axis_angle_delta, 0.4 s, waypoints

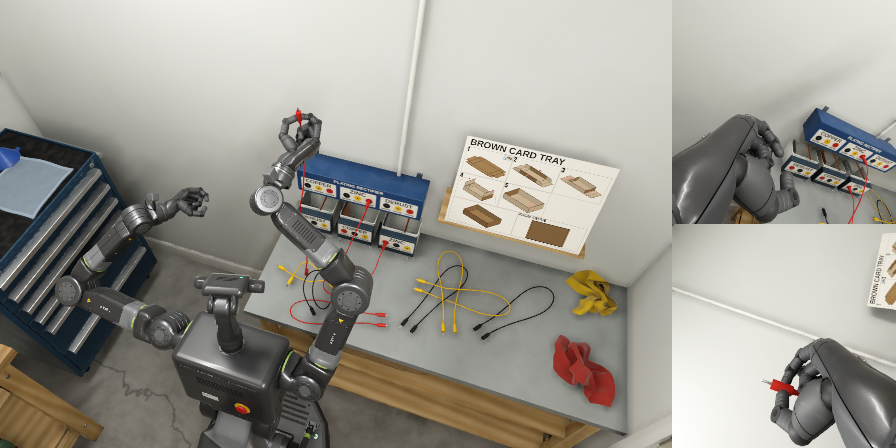R 459 -67 815, 79 44 42, 49 -87 -1, 0, tips 18 35 106, 19 57 107, 6 45 62, -10 43 56, -22 42 51. L 429 260 372, 31 -85 -42, -94 -34 0, 10, tips 17 -29 107, 18 -65 108, 6 -43 74, -10 -40 66, -21 -39 60. Base. Camera -362 -449 1602, 56 20 -81, 32 -95 -1

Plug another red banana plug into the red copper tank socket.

right position: 1.2 -3.6 5.4; rotation: 0.18 -0.27 0.95 15.4; gripper: 0.0; thumb: 0.2 1.6 -0.9; index: 0.2 -1.5 -0.9; middle: 0.0 -0.1 0.1; ring: 0.0 0.0 0.0; little: 0.0 0.0 0.0
left position: 0.0 0.1 0.0; rotation: 0.53 0.23 0.82 0.9; gripper: 1.0; thumb: 0.0 0.0 0.0; index: 0.0 -0.1 -0.1; middle: 0.0 0.0 -0.1; ring: 0.0 0.0 -0.1; little: 0.0 0.0 -0.1
base: 0.0 0.0 0.0
